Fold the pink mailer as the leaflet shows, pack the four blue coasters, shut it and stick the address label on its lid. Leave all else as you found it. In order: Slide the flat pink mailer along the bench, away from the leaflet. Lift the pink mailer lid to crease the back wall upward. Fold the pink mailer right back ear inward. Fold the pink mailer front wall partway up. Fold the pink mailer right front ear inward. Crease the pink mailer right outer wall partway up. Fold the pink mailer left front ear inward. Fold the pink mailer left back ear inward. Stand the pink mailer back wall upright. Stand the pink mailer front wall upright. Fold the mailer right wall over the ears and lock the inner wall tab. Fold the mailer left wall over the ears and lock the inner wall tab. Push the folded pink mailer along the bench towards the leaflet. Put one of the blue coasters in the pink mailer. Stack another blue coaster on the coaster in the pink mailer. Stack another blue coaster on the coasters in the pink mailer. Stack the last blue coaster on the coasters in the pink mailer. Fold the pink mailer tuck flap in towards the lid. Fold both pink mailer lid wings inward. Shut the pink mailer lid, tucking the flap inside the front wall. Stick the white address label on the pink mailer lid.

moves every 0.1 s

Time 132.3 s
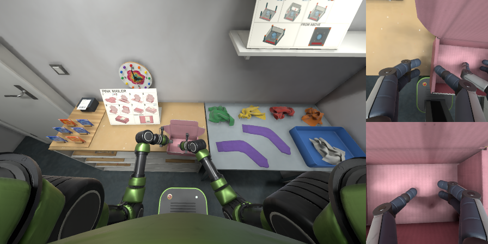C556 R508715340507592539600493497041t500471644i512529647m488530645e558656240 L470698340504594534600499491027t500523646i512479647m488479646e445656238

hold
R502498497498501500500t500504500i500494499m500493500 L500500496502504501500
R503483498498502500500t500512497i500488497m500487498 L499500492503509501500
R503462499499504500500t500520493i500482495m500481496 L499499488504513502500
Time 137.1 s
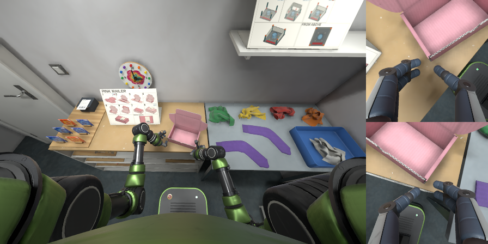C556 R526703326497585552592483534026t500478646i512521647m488521647e561653219 L467702346530585544556522420026t500522646i512479647m488479646e445656252

R501470478 L487469481509484507500
R501473481 L489473484508485506500
R501479486 L491478487507488505500
R501487491 L495486491
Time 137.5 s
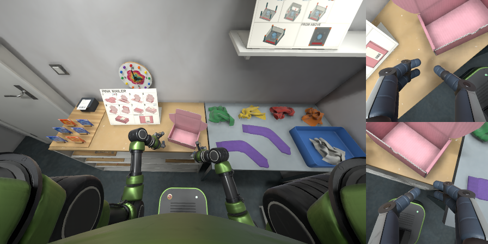C556 R526695321496585552592483534026t500478646i512521647m488521647e562651214 L463694342516582555566533432026t500522646i512479647m488479646e446656239

R500494496
hold
L500500500
hold
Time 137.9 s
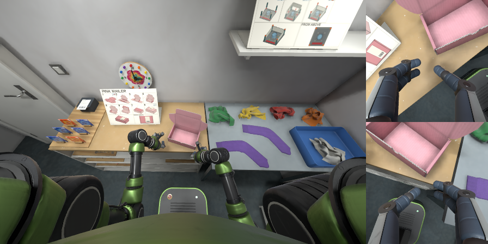C556 R526694320496585552592483534026t500478646i512521647m488521647e563651213 L462693341515581556567534434026t500522646i512479647m488479646e446656236

hold
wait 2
R501500498 L500499498
hold
hold
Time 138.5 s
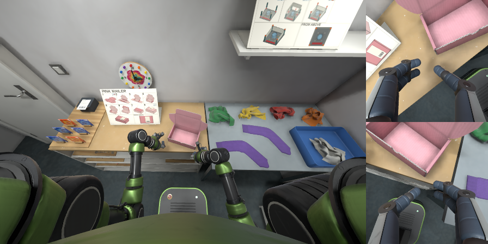C556 R526694320496585552592483534026t500478646i512521647m488521647e563651213 L462693341515581556567534434026t500522646i512479647m488479646e446656236

R500499499
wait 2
B500502499
B499509493
B498521484
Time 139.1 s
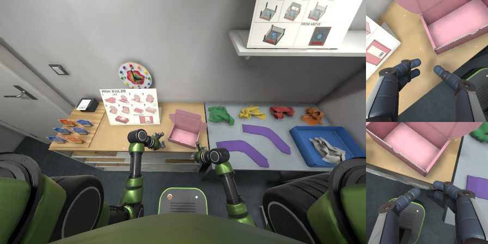C556 R526694320496585552592483534026t500478646i512521647m488521647e562651213 L462693341515581556567534434026t500522646i512479647m488479646e445656236

L498500499500499500500 B498534475
B498545467
B498554460
B497561454
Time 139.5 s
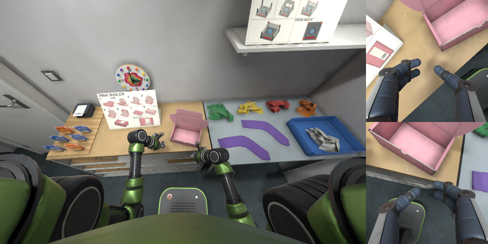C556 R525694320496585552592483534026t500478646i512521647m488521647e562651213 L461693341514581556567534434026t500522646i512479647m488479646e445656236

B497566451
B497567450
L500499500 B498565451
B498561454
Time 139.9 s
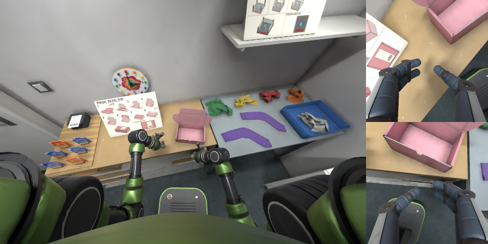C556 R526694320497585552592483534026t500478646i512521647m488521647e563651213 L463693341514581556567534434026t500522646i512479647m488479646e446656237

B498555458
B498547464
B498537472
B498525482
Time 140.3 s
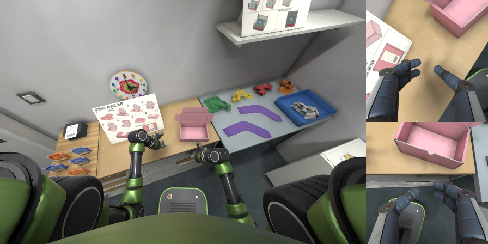C556 R527694320497585552592483534026t500478646i512521647m488521647e564651213 L463693341514581556567534434026t500522646i512479647m488479646e448656236

B499511491
hold
hold
hold
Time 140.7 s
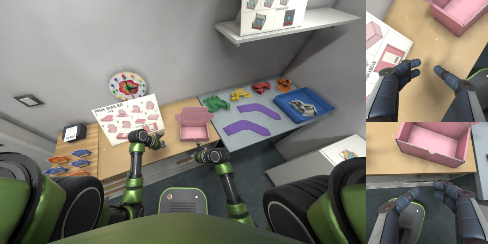C556 R526694320496585552592483534026t500478646i512521647m488521647e563651213 L463693341514581556567534434026t500522646i512479647m488479646e446656236

hold
hold
hold
hold
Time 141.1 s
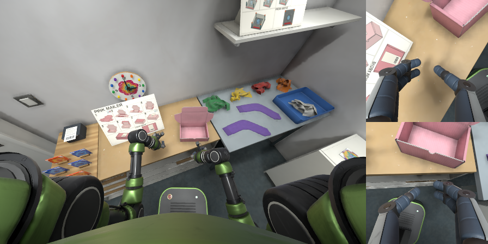C556 R526694320496585552592483534026t500478646i512521647m488521647e563651213 L462693341514581556567534434026t500522646i512479647m488479646e446656236

hold
hold
R511499508498502504500 L489498498499494498500
R522498518496504509500 L477497496499487497500
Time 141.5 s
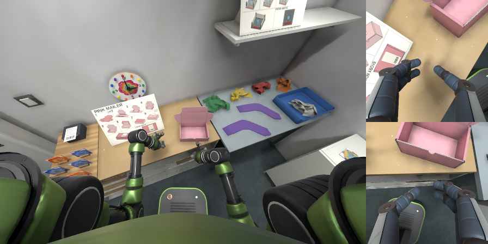C556 R526694320496585552593484534026t500478646i512521647m488521647e562651213 L462693341514581556568534435026t500522646i512479647m488479646e446656236

R535497530494507515500 L466496495498481495500
R543496537493509518500 L462495494498478495500
R549496541492510520500 L460495494498477495500
R552495543491510520500 L460495493498477495500
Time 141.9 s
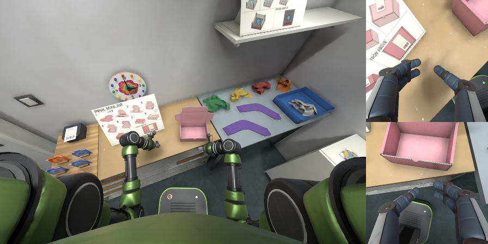C556 R539693331484587546596504526026t500478646i512521647m488521647e554654225 L450691340505582557583528452026t500522646i512479647m488479646e448655233

R553495543491510520500 L460495493498476495500
R552495542491510520500 L460495491498476495500
R551496542492510520500 L460495491499476495500
R550496540492509519500 L460495490499477495500
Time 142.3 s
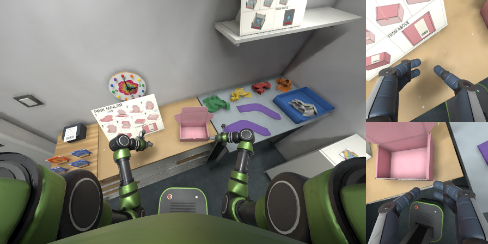C556 R556692345468586540595530513026t500478646i512521647m488521647e557656246 L436690337495584555595521475026t500522646i512479647m488479646e451655231

R544496535493508517500 L461495490499477495500
R535496528494507513500 L461495490499476495500
R522497518496505508500 L461495490499476496500
L460495489499476496500
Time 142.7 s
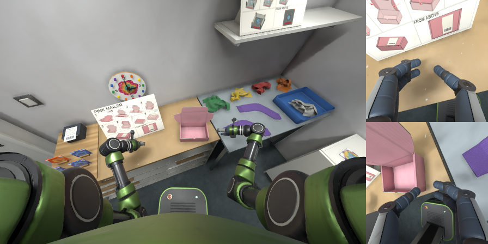C556 R568691356456582536589546503026t500478646i512521647m488521647e566654260 L422688334486585551599515502026t500522646i512479647m488479646e453655231

R503499501500501501500 L460496488499476496500
L460496488499476496500
L460496488499476496500
L461495489500476496500
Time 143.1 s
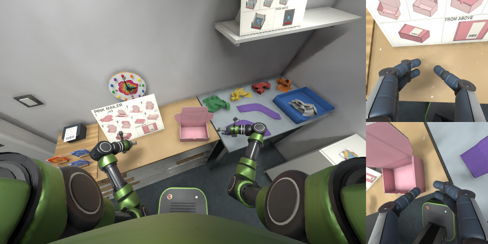C556 R569690356455582537588547502026t500478646i512521647m488521647e567654261 L409687330477586545595510528026t500522646i512479647m488479646e455655232

L461496489500477496500
L461496488500477496500
L461496488499476496500
L461496487499476496500
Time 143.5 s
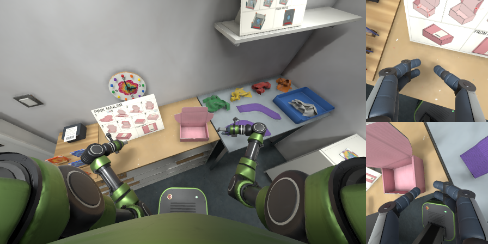C556 R569691356456582537588547502026t500478646i512521647m488521647e567654261 L397686327471588539587506550026t500522646i512479647m488479646e455655235

L461496487499476496500
L460496487500476496500
L460496487500476496500
L461496487500476496500
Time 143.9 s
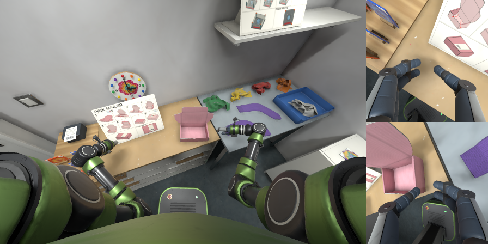C556 R569691356456582537588547502026t500478646i512521647m488521647e567654261 L383685323466590528567502574026t500522646i512479647m488479646e453656239

L461496487499477496500
L461496487499477496500
L461496488500476496500
L461496487500476496500
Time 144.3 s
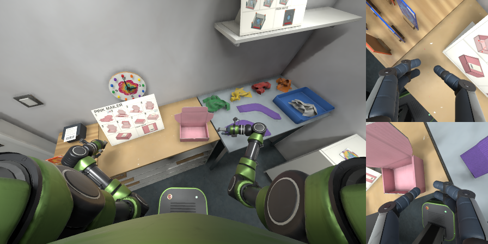C556 R569691356456582537588547502026t500478646i512521647m488521647e567654261 L369684318465592518545500589026t500522646i512479647m488479646e448656243

L461496487500476496500
L461496487499476496500
L461496487499476496500
L461496488500477497500
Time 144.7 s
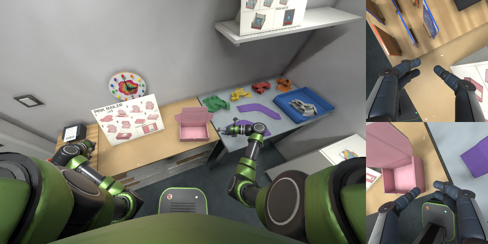C556 R569691356456582537588547502026t500478646i512521647m488521647e567654261 L356683314466594508519499598026t500522646i512479647m488479646e441656248

L461497487500477496500
L461497487500477496500
L460496487500476496500
L460496488499476496500
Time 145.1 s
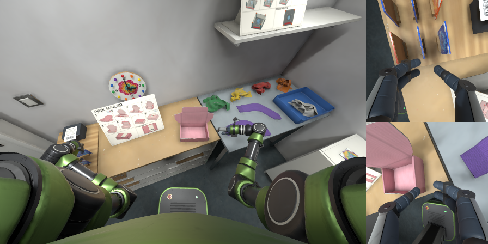C556 R569691356456582537588547502026t500478646i512521647m488521647e567654261 L343682310470595499492499600026t500522646i512479647m488479646e433655252

L463496489500478496500
L468497490500481497500
L479498493500487498500
L489498496
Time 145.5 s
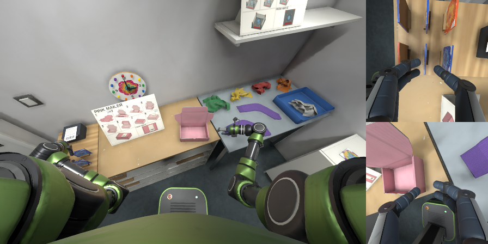C556 R570690356456582537588547502026t500478646i512521647m488521647e567654261 L332681307475597492469500595026t500522646i512479647m488479646e425653256

hold
hold
hold
hold
hold
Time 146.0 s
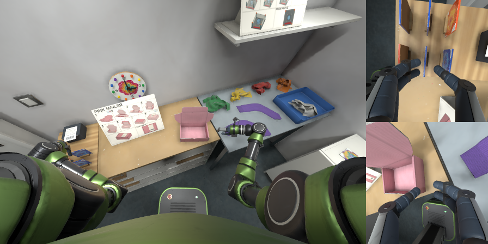C556 R569691356456582537588547502026t500478646i512521647m488521647e567654261 L331681307476597491467500594026t500522646i512479647m488479646e424653256

L504511499
L507522499
L510532499
L509534499
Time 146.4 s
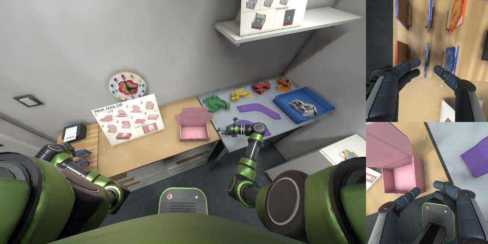C556 R569690356456582537588547502026t500478646i512521647m488521647e567654261 L333688307476597491467500594026t500522646i512479647m488479646e426654255

L506532499
L504528499
L502518499
hold
